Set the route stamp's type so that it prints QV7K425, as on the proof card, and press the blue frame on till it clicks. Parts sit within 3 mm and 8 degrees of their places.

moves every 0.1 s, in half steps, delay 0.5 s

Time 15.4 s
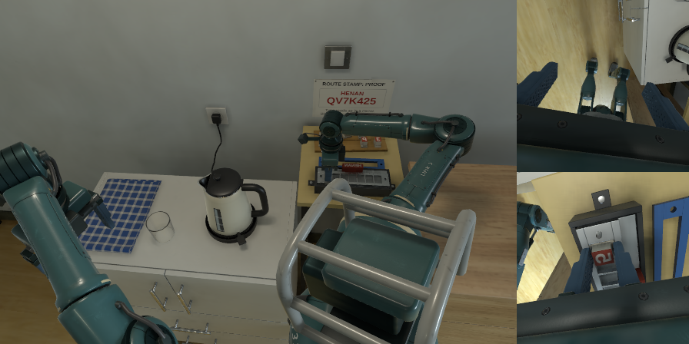C548 R538717441500600500513500599028e605652407 L412636331499600500548500588110e453617279

R508502610505412484500
R507502614509408482500
R507500616513408484500
R507504618515408487500
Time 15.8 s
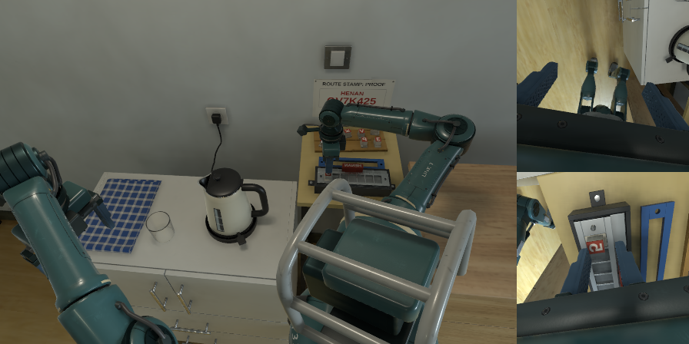C548 R539712447502600501495500600034e602655412 L412636331499600500548500588110e453617279

R509510618514408491500
R507520614510412494500
R506528604508420498500
R503528574506440500500
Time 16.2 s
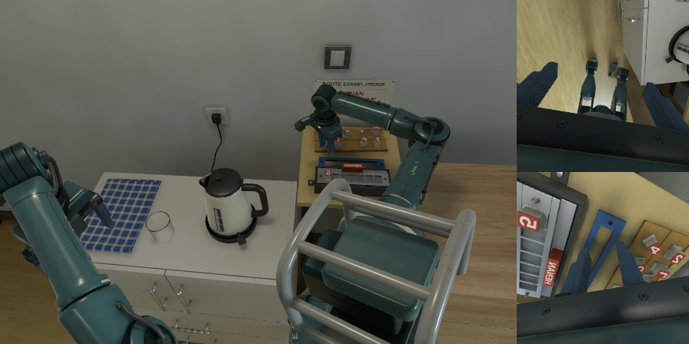C548 R540712470511599508437500578034e592665421 L412636331499600500548500588110e453617279

R502520544504464500500
R499508520
R500504508502496500500
R500500502
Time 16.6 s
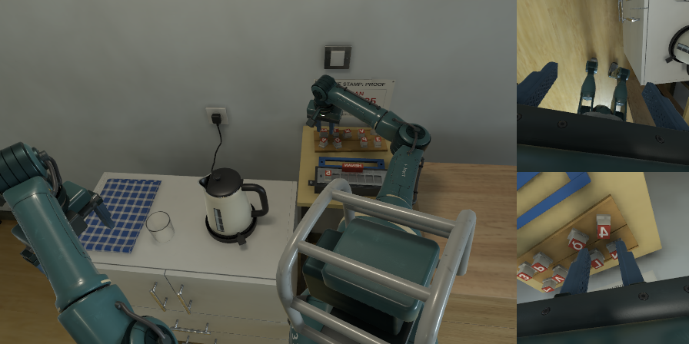C548 R542715494506597522403500525034e585675425 L412636331499600500548500588110e453617279

hold
hold
hold
R502514500500506500500
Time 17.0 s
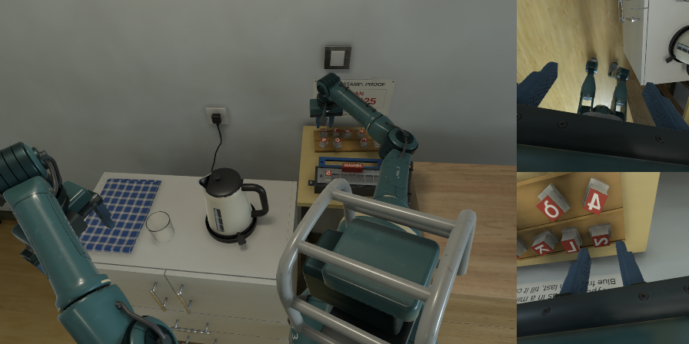C548 R542719502500597524400500502034e582678426 L412636331499600500548500588110e453617279

R504530500500512500500
R502538500
R500536500500504500500
R500526500
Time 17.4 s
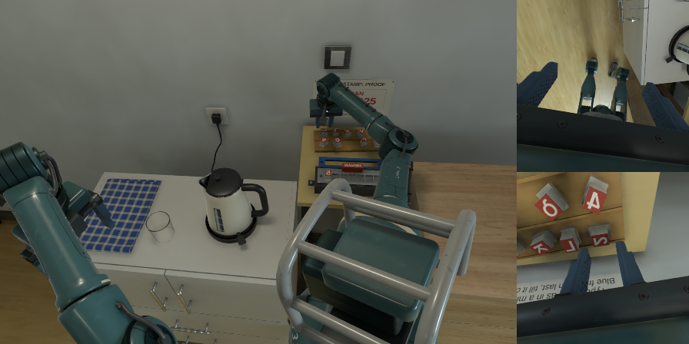C548 R542719502500597525400500502034e582677426 L412636331499600500548500588110e453617279

R500514500
hold
hold
hold
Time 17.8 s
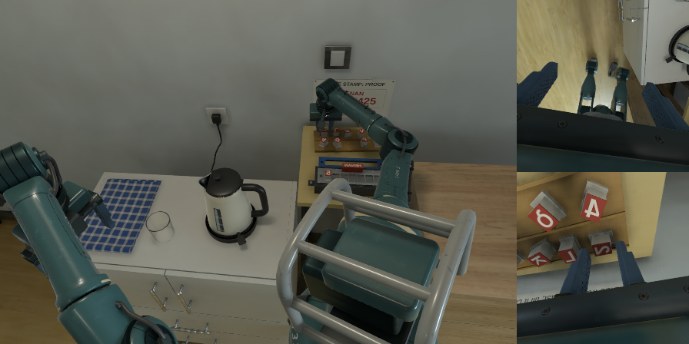C548 R543725502502597524400500508034e583678426 L412636331499600500548500588110e453617279

R500500500500500500466
hold
hold
hold
hold
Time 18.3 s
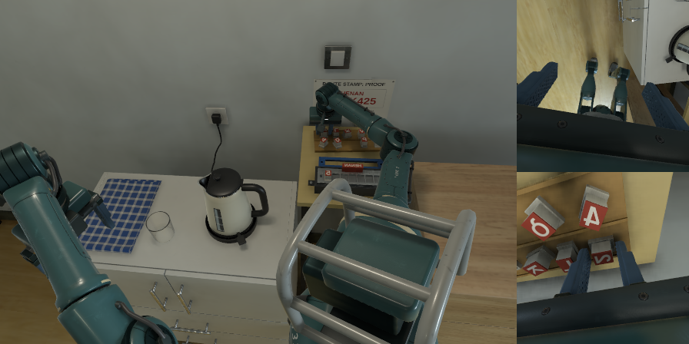C548 R543727502502597524400500508034e583678426 L412636331499600500548500588110e453617279

hold
hold
hold
R500470500
